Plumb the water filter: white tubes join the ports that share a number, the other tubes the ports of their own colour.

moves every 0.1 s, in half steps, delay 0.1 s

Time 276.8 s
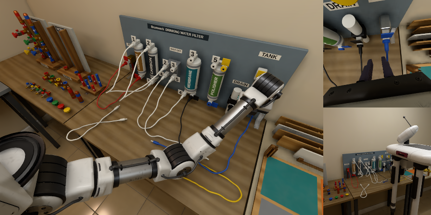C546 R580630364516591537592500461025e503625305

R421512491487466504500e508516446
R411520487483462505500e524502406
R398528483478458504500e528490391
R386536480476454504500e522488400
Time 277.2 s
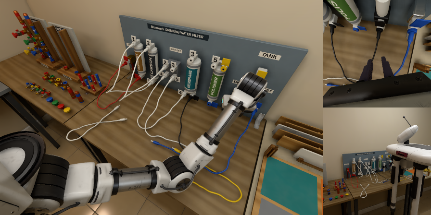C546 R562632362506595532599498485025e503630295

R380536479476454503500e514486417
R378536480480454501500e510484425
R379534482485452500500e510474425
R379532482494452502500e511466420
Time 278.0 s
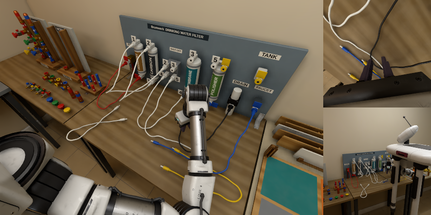C546 R514646354493599515588499547025e508620262

R378520488525450522500e467550457
R392522491525448524500
R408524490521446523500
R438522492516452519500
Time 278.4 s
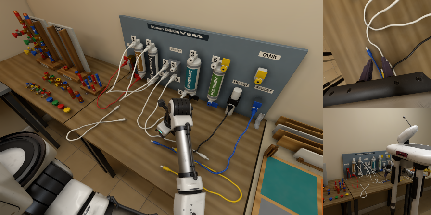C546 R490650351474593524568501574025e503627252

R467520495508462512500
R489512497504478505500
R498506501
hold
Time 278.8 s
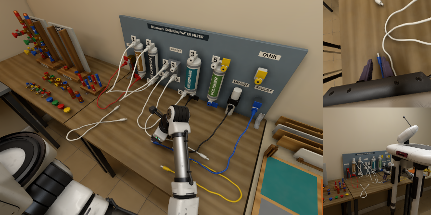C546 R481654350459589521546500589025e499633252

hold
hold
R501518504e501514504
R502538506500498500500
R502556506
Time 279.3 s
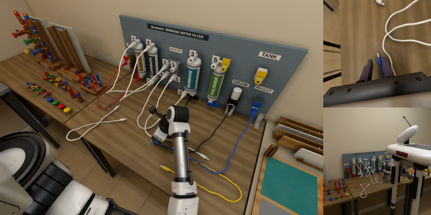C546 R482655350459589521545500589025e499634253

R503556503
R502552499
R502540499
R500524500
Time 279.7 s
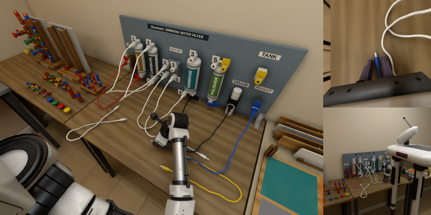C546 R482666351458589521544500590025e496639252

hold
hold
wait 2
R500510500498500499475
hold
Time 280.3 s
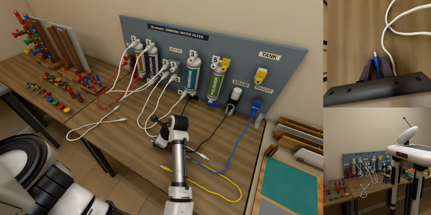C546 R482668351458589521544500590025e496640252

hold
R498510501
hold
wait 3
R501480502501504502500
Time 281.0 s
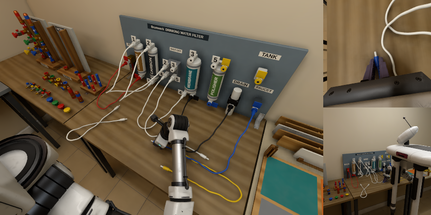C546 R482668351459589520544500590012e496640252

R504454505501512502500
R524438518501534502500e513480501
R548446530501554502500e510482499
R572462542502566501500e507488504
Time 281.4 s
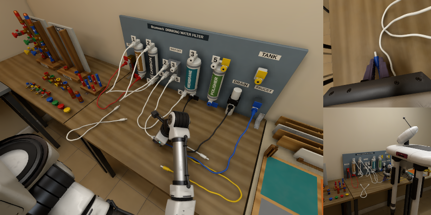C546 R484661352460588525553500585012e497638252

R584478549502566499500e510494512
R592488555500566500500e512492522
R597492556499566498500e514490527
R598494554499566498500e515488531
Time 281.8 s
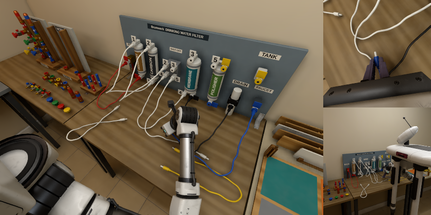C546 R499655362474588540585501553012e500636255

R595496552499566498500e516488535
R595496552499568498500e517488539
R593496551499568498500e517486545
R592498549499568498500e516484550
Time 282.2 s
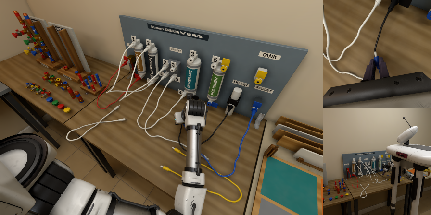C546 R519654373495588546600501510012e503633262

R591498550501568496500e515482556
R587500551501564496500e515480562
R578500551499558498500e514478567
R562500545500542500500e511478561
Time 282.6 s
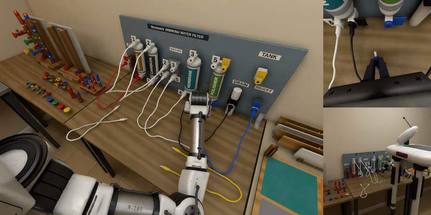C546 R537654383517588544593500464012e506629273

R543498536499524498500e507482548
R522500521499510498500e503490526
Re503496510
R501500502
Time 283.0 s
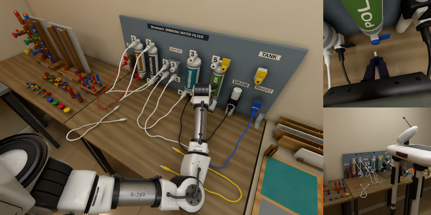C546 R546654390525589539584500446012e508626283

hold
hold
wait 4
R499502498
hold
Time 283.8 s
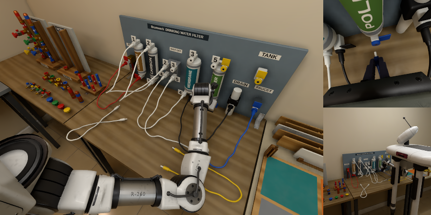C546 R546654390525589539584500446012e508626283

hold
hold
hold
hold
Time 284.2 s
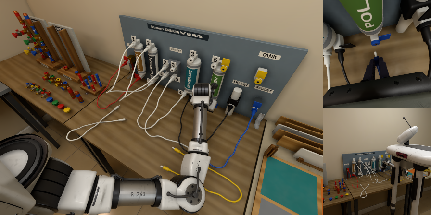C546 R546654390525589539584500446012e508626283

hold
R509496504502500499500
R516494506
R517494510
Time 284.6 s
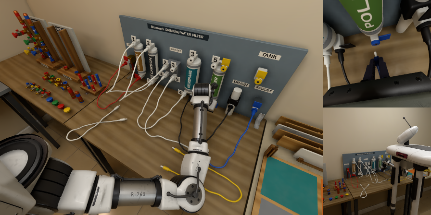C546 R546654390525588539584500446012e508626283

R514498513
R510500514
R508500512
R507500509
